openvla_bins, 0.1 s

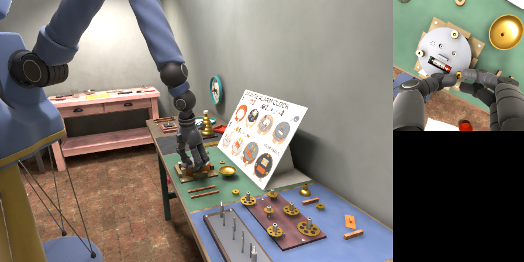R -16 135 959, 9 90 42, 65 27 -71, 6, tips 0 -15 158, 15 14 161, -15 13 160. Base. Camera 1281, -6 -95 -32

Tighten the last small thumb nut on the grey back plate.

128 128 128 128 130 129 2 128 127 128 128 130 127 128 126 128 128 128 128
